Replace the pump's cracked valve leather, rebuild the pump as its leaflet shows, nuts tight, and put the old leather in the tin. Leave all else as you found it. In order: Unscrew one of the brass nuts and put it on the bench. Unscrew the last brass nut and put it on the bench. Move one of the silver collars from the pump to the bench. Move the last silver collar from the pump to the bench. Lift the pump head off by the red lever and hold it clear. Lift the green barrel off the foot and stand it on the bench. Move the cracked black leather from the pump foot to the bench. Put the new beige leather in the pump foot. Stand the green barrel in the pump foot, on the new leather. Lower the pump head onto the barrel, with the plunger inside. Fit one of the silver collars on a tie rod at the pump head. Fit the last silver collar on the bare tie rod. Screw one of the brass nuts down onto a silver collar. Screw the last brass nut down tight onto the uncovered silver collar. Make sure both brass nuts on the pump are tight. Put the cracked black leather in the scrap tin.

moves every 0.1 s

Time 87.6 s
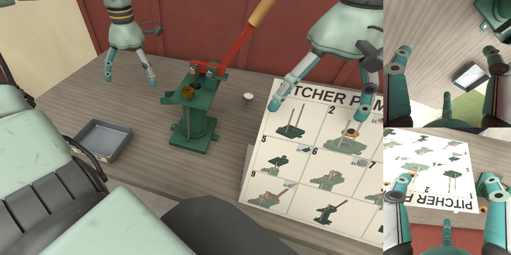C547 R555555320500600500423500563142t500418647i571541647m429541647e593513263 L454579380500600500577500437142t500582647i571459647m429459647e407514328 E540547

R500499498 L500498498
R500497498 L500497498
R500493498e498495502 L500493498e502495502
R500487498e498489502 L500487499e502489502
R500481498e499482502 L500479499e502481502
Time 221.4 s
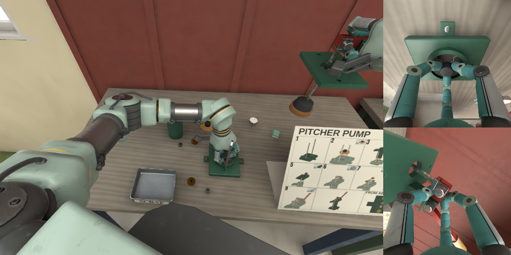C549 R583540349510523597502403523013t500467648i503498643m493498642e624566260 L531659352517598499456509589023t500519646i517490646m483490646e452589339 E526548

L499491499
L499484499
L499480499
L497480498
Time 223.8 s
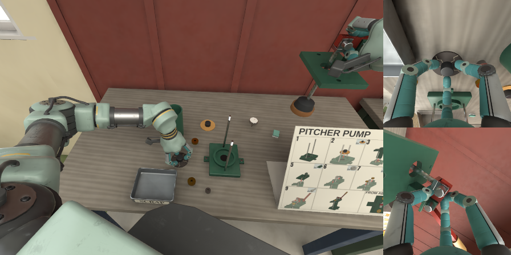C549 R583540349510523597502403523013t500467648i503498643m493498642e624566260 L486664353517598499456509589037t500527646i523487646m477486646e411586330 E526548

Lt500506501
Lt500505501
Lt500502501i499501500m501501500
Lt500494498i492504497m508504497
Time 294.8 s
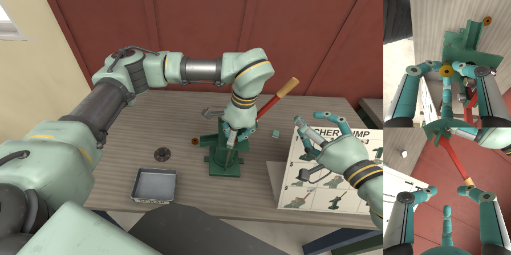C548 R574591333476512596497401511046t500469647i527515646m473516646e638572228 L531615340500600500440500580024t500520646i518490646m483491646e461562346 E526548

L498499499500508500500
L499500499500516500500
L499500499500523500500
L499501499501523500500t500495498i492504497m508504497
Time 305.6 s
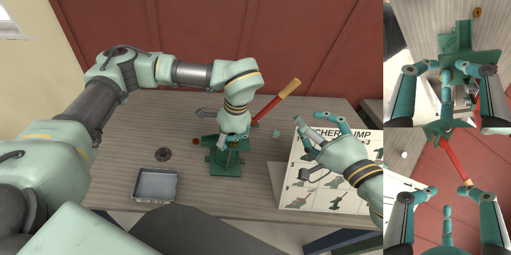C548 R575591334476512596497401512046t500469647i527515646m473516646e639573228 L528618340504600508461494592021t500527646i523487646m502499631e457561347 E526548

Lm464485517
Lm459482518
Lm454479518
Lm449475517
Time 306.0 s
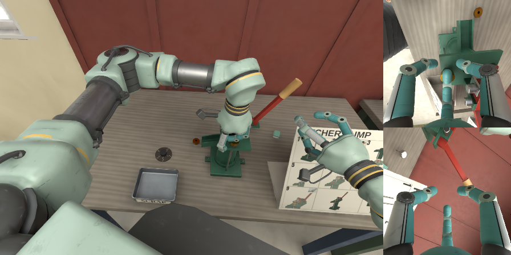C548 R575590334476512596497401511046t500469647i527515646m473516646e640573228 L530617340506599509461494592025t500530647i525485646m497500634e459561347 E526548

Lm444472516
L503503497m448471507
L497499499m447469507
L492495499m470480503
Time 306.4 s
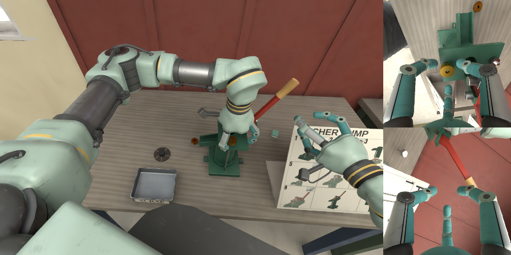C548 R574591334476512596497401511046t500469647i527515646m473516646e637573228 L529616340505599509462494592067t500530647i525485646m442471648e457561347 E526548

L492484499m518507500
L497483497m531515500
L506489497m528514499
L510497497
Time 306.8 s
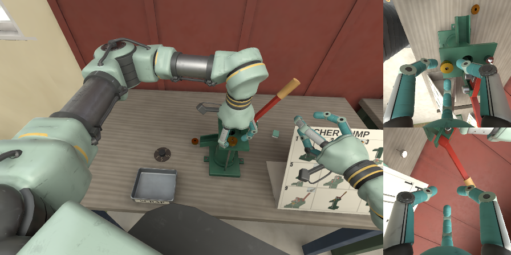C548 R574591333476512596497401511046t500469647i527515646m473516646e638572228 L529612339506599509462494592049t500530647i525485646m467482648e457558347 E526548

L509507499m507503499
L503513499
L498515500
L496511500
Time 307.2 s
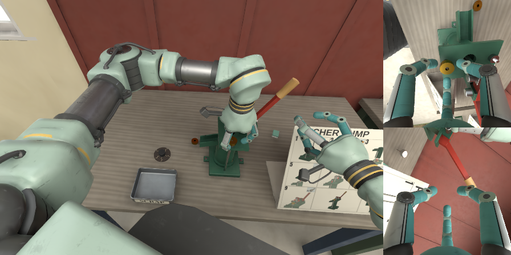C548 R574591333476512596497401511046t500469647i527515646m473516646e637572228 L531616339505599509462494592044t500530647i525485646m473485647e459560346 E526548

L496506499
hold
hold
hold
L499499500
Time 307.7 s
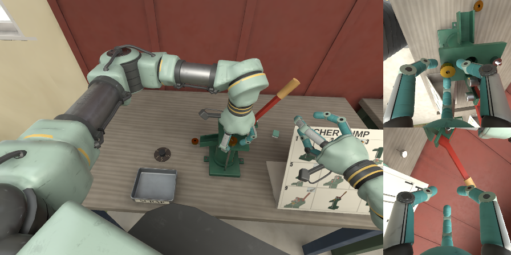C548 R574591333476512596497401511046t500469647i527515646m473516646e638572228 L531617339505599509462494592044t500530647i525485646m474485647e458561347 E526548

hold
hold
L499499500
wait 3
L499494499
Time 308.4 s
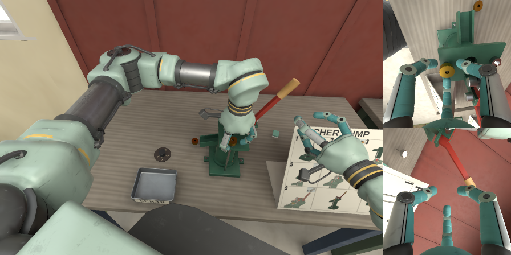C548 R574591333476512596497401511046t500469647i527515646m473516646e638572228 L531617340505599509462494592044t500530647i525485646m474485647e458561346 E526548

L499489499
L499486499
L497487499
L485490499
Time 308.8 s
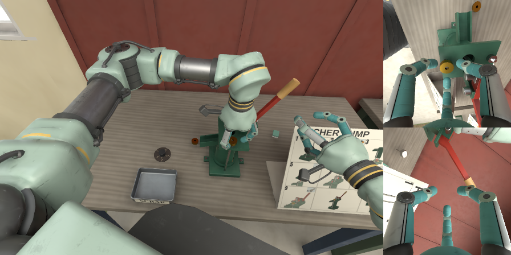C548 R574591333476512596497401511046t500469647i527515646m473516646e638572228 L530614339505599509462494592044t500530647i525485646m474485647e458559347 E526548

L469493500t500499500m501501500
L451498500t500496499i495503499m506504498
L440504503499501500500t500498500i499501500m502501500
L442516514499502500500t500495498i494504498m507504497
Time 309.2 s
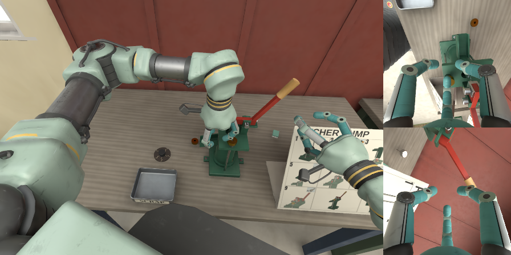C548 R574591333476512596497401511046t500469647i527515646m473516646e638572228 L515613340506599509463494593038t500527646i523486646m477487646e445558347 E526548

L451527528498504501500t500501500i501500500m499499500
L460535539497504502500i501499501
L465538545497505502500
L470541546498505502500m498499501
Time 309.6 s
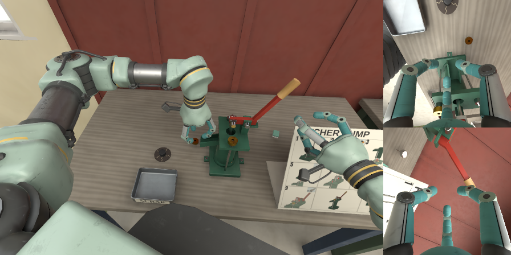C548 R574591334476512596497401511046t500469647i527515646m473516646e638573228 L503623351505600505467497594039t500528646i524486647m477486646e430563344 E526548

L475544545498505502500
L486548543498505502500
L496551540498505502500
L509553536499505502500
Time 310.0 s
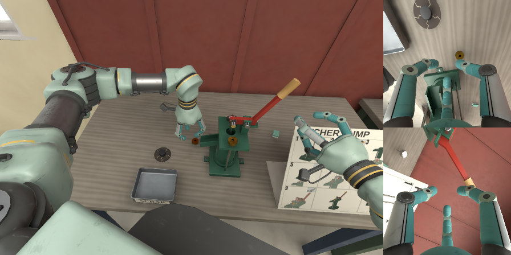C548 R574591333476512596497401511046t500469647i527515646m473516646e638572228 L497642368502600501474499596040t500528646i524486647m476486647e429570342 E526548

L517551531499504502500
L518542524500504502500
L515531516500503501500
L509517508
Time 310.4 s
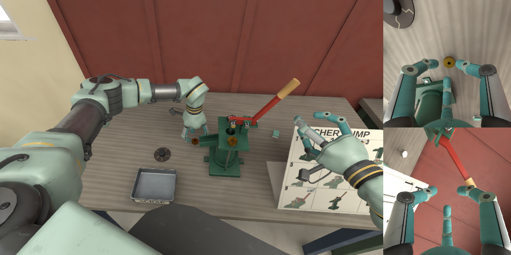C548 R574591333476512596497401511046t500469647i527515646m473516646e638572228 L501657376500600500478500598040t500528646i524486647m476486647e441578343 E526548

hold
hold
hold
hold
hold
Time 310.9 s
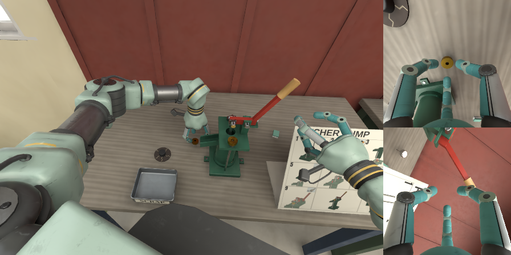C548 R574591333476512596497401511046t500469647i527515646m473516646e638572228 L502658377500600500478500598040t500528646i524486647m476486647e443579343 E526548

hold
L500498499
L500498498
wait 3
L500507499t500498501i499501500m502501500
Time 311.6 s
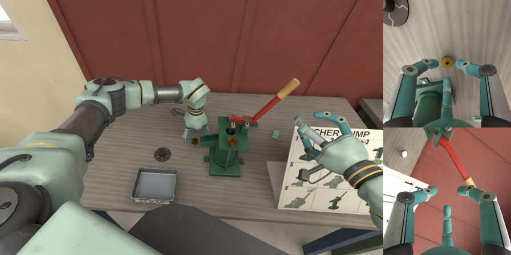C548 R574591333476512596497401511046t500469647i527515646m473516646e638573228 L502658376500600500478500598040t500528646i524486647m476486647e443579343 E526548

L499515499t500497499i495503498m505503498
L499520499t500498500i499501500m502501500
L499518499t500497499i495503498m504503499
L500512499t500498501i499501501m501500501
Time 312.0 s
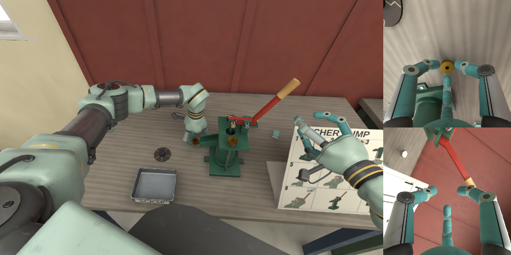C548 R574591333476512596497401511046t500469647i527515646m473516646e638572228 L502663376500600500478500598033t500525646i521488646m479488646e444582342 E526548

L500507499t500496501i497502501m503502501
L500502499t500496501i498502501m503501501
L499500499t500495500i496502500m504502500
Lt500497498i495503498m504502498
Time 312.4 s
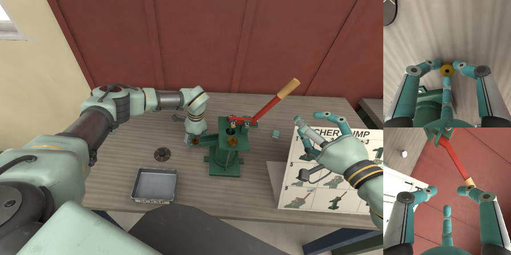C548 R574591333476512596497401511046t500469647i527515646m473516646e638572228 L502666376500600500478500598027t500521647i519489647m482489647e445584341 E526548

Lt500494497i491505496m507504496
Lt500492496i490506494m509506495
L499496499i489507494m509506495
L499484499i490506495
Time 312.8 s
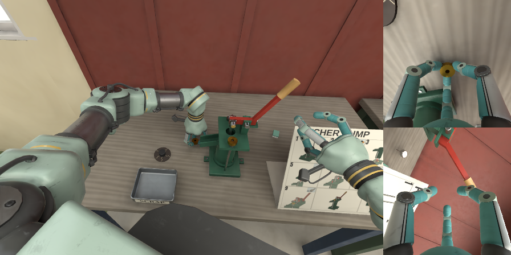C548 R574591333476512596497401511046t500469647i527515646m473516646e638572228 L502666376500600500478500598024t500521646i517490646m483490646e445584341 E526548

L500469499i491506496m509505496
L501452498
L504441496
L506434495t500490496i489507494m510506495
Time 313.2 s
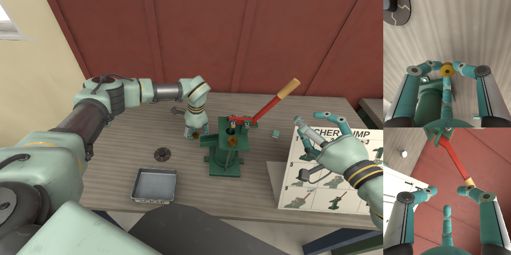C548 R574591333476512596497401511046t500469647i527515646m473516646e638572228 L503653376500600501478500598024t500521646i517490646m483490645e442576343 E526548

L508432494t500489495i488508493m511507494
L511432492t500488494i486509492m513508493
L513432491
L518434489
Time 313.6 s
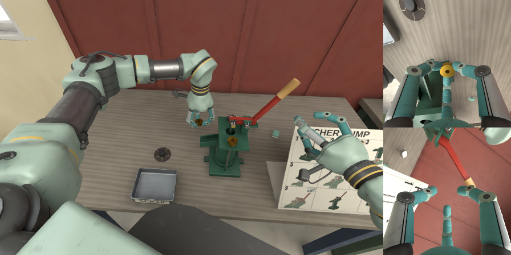C548 R574591333476512596497401511046t500469647i527515646m473516646e638573228 L506630374500600501478499598023t500520646i517490646m484490645e441563346 E526548

L523438487
L535454486
L546471486
L548488488
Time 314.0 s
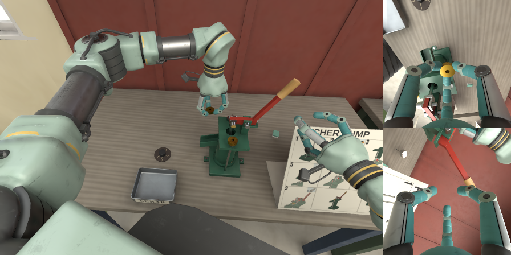C548 R574591333476512596497401511046t500469647i527515646m473516646e638573228 L517613370500600500478500598023t500520646i517490646m484490645e450553347 E526548

L544496490
L534500493
L526501495
L515500497
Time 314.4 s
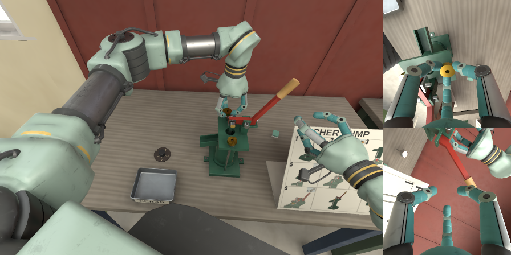C548 R574591333476512596497401511046t500469647i527515646m473516646e637572228 L530613368500600500478500598023t500520646i517490646m484490645e462553346 E526548

L507499498t500490496i489508494m510507495
Lt500492497i492507496m508505497
hold
L499499499m508505496
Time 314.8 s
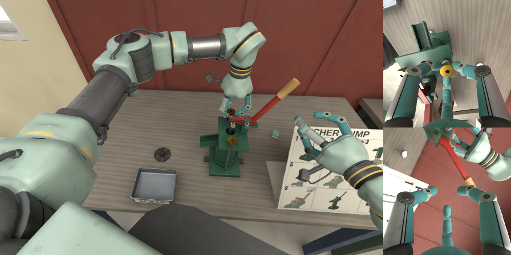C548 R574591333476512596497401511046t500469647i527515646m473516646e638572228 L533613367500600500478500598023t500520646i517490646m483490646e465553346 E526548

hold
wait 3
L498498499
hold
hold
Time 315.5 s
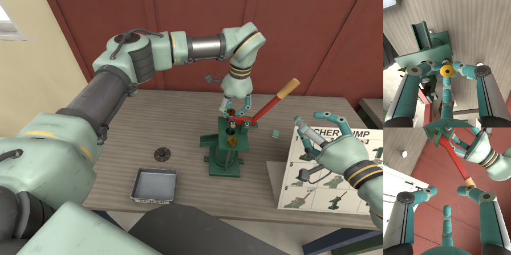C548 R574591333476512596497401511046t500469647i527515646m473516646e638572228 L533613367500600500478500598023t500521646i517490646m484490645e465553346 E526548

L497500498
L497501498
L497502498m507506496
L498502499
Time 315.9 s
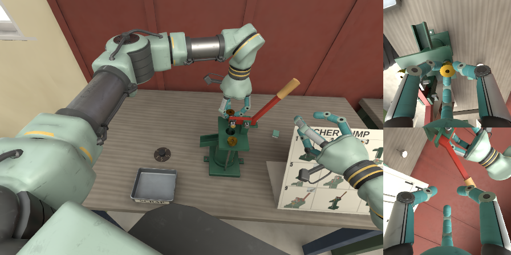C548 R574591333476512596497401511046t500469647i527515646m473516646e638572228 L532614367500600500478500598023t500521646i517490646m484491645e464553346 E526548

L499502499
L499502499
L499502499
hold
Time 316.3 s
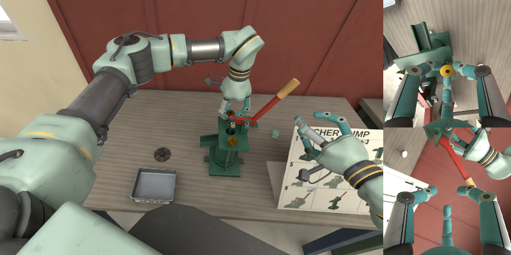C548 R574591333476512596497401511046t500469647i527515646m473516646e638572228 L532615367500600500478500598023t500521646i517490646m483491645e464554346 E526548

L498501499
hold
hold
hold
L498499499500508500500
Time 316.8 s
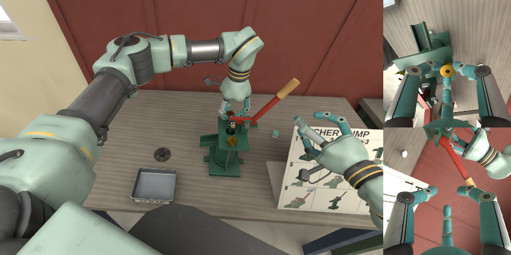C548 R574591333476512596497401511046t500469647i527515646m473516646e638572228 L532615367500600500478500598023t500521646i517490646m483491645e464555346 E526548

L498500499500516500500
L498501499500522500500
L498501499500521500500t500493497i493506496m506505497
L498499499498509501500t500498499i498502499m503501499
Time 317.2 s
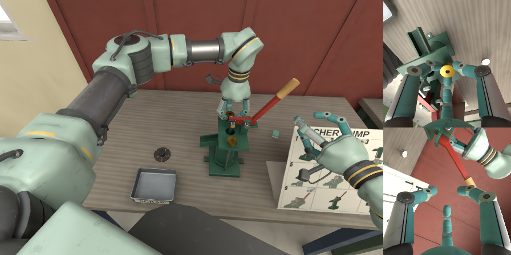C548 R574591333476512596497401511046t500469647i527515646m473516646e637572228 L532616367500600500498500600024t500521646i517490646m483491646e464554346 E526548

L498499500496494501500t500501500i501500500m500499500
L498500500495483502500t500502500i503499500m499498500
L498502501494478502500t500503500i504499500m498498500
L497502501494478502500t500504500i504498500m497499500
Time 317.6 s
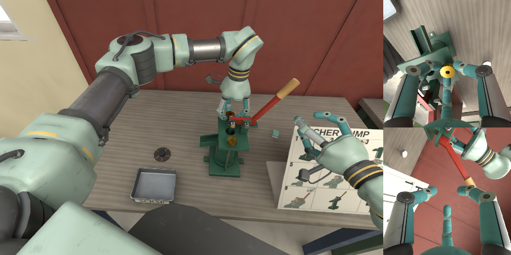C548 R574591333476512596497401511046t500469647i527515646m473516646e637572228 L532616367498600495487505599029t500523646i519489646m481489646e466554346 E526548

L495502500494477502500t500508500i508495500m491496500
L484501493495477502500t500507500m491495500
L471500486495478502500
L457499487497485501500i503498500m498498500
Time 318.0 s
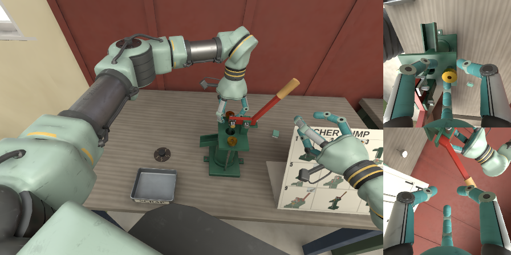C548 R574591333476512596497401511046t500469647i527515646m473516646e637572228 L528617365498599488461511591047t500531646i526485646m471483646e463556346 E526548

L452499495t500501500i502499501
L462499516m505505499
L483499532m505507499
L513500530m502506500
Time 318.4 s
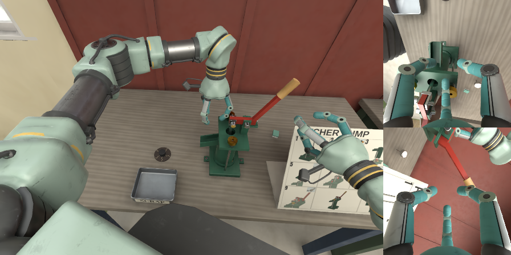C548 R574590333476512596497401511046t500469647i527515646m473516646e638573228 L516617368500599486455512588048t500532646i528484647m474481646e452556347 E526548

L535501515m499506500
L541500493m499501501
L532498479m498497501
L510498472m498495501
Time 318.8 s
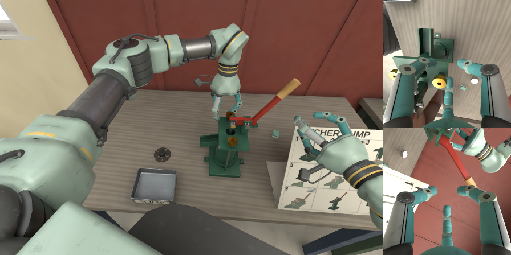C549 R574591333476512596497401512046t500469647i527515646m473516646e637572227 L526618370499599486454512588046t500532646i528484647m472490646e463556345 E526548

L489498472m499495501
L467498481m502495500
L455498494m507497499
L462498516m512500497
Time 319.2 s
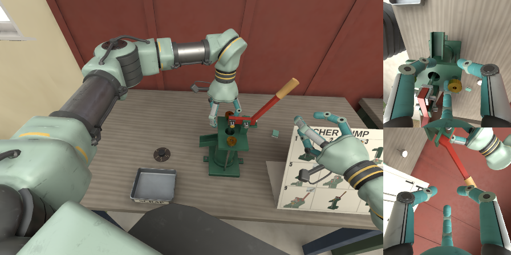C548 R574591333476512596497401511046t500469647i527515646m473516646e637572228 L522618363499599487455511588055t500532646i528484647m463480649e454557347 E526548

L481499533m511505497
L513500531m507505498
L536501515m503503499
L542499493m498502501
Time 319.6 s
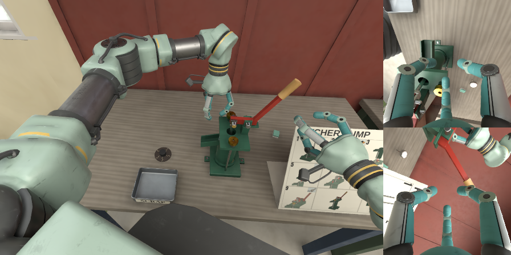C548 R574591334476512596497401512046t500469647i527515646m473516646e639573228 L521618373499599486454512588043t500532646i528484647m480486644e460556346 E526548

L533498478m493499502e528508497
L512498470m492496503e502508499
L490498470m494492502
L467498479m500490501
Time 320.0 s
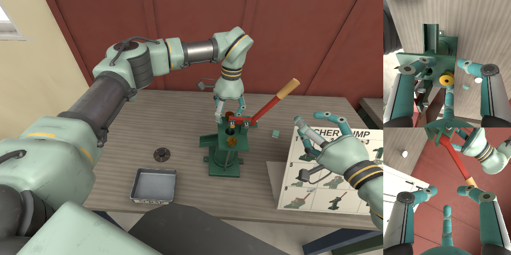C548 R574591333476512596497401511046t500469647i527515646m473516646e637572227 L527618366499599487454511588051t500532646i528484647m465487648e461557346 E526548

L454498493m506493499
L461499515m510499498
L481499533m510505498
L513500530m507505499
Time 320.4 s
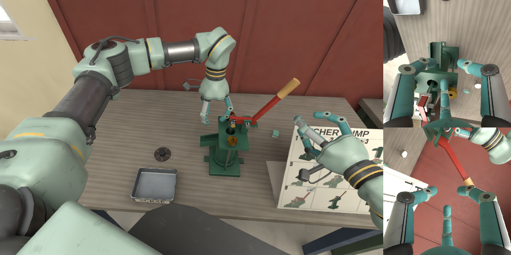C548 R574590334476512596497401511046t500469647i527515646m473516646e638572229 L516617368499599486455512588050t500532646i528484647m474476646e452557348 E526548

L536501516m503505499
L543501493m500504500
L535500478m493500502
L513499470m492497502
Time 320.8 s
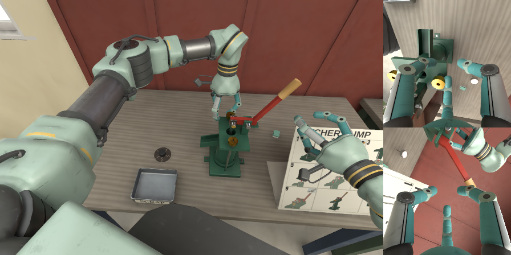C549 R574591333476512596497401512046t500469647i527515646m473516646e638572227 L526618370499599486454512588043t500532646i528484647m477491645e464557345 E526548

L491497470m494493502
L467497479m499491501
L454497492m505494500
L460498515m510499499
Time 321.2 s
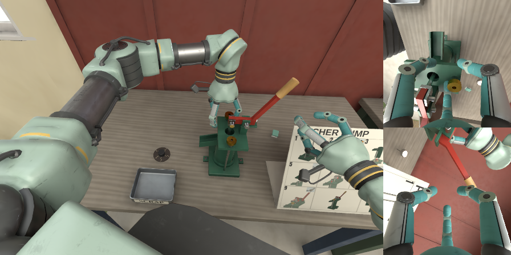C548 R574590333476512596497401511046t500469647i527515646m473516646e637572228 L520618364499599487455511588055t500532646i528484647m464477648e454558347 E526548

L480499532m511505498
L512501531m508506498
L536501516m502507499
L543500493m499503500
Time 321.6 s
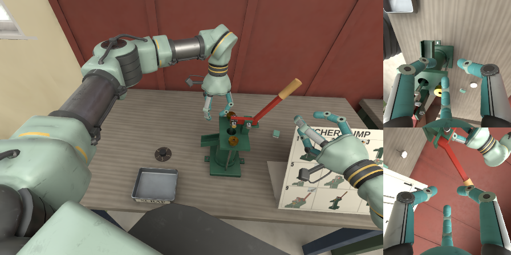C548 R575591334476512596497401512046t500469647i527515646m473516646e639572228 L521618373500599486455512588043t500532646i528484647m480485645e459556347 E526548

L535499478m493500502
L512498470m494496502
L490497470m495493502
L466497480m500492501
